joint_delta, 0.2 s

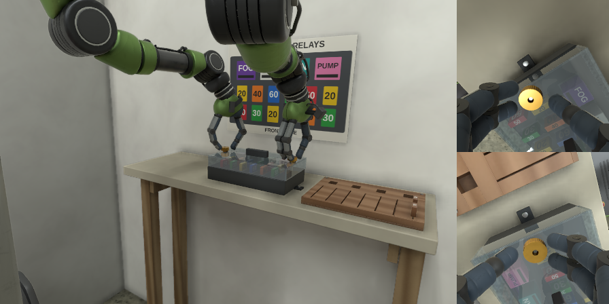R joints -15 15 72 -23 -58 -139, 595 -112 944, -6 2 -100, -95 31 6, 29, tips 0 -24 145, 12 23 146, -12 23 146. L joints -9 15 72 22 -57 142, 595 106 944, -5 4 -100, 76 -65 -6, 30, tips 0 25 145, 12 -23 147, -12 -23 146. Torso joints 834. Base. Camera -151 -390 1118, 82 53 -22, 55 -84 1

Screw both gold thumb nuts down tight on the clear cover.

R506495500536527428501t500500500i500499500m500499500 L492494502454531580501t500500500i500500500m500499500 B500500500
